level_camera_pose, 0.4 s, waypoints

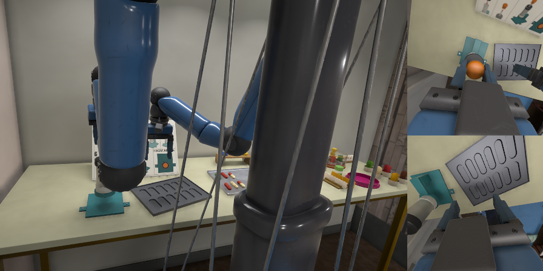R -147 335 890, 0 100 1, 94 0 34, 78. L -315 258 800, -16 94 31, 88 0 47, 37. Base. Camera 1298, 2 26 97, 100 -9 0
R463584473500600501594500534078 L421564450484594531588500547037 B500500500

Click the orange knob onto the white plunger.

R463584473500600501595500533078 L421568450484594531588500547000
